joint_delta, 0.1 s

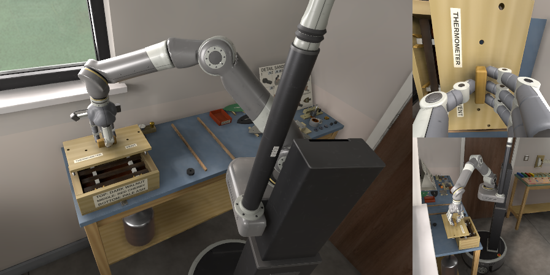R joints -57 45 21 72 -40 76 35, 315 628 176, 5 2 -100, 92 39 5, 14, tips 0 -21 175, 30 16 178, 0 16 178, -30 16 178. Torso joints 819. Base. Camera -500 416 866, 75 -17 -63, -13 -99 11

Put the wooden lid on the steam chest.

R483454509589517453562486t500522491i500487496m500488496r500489496
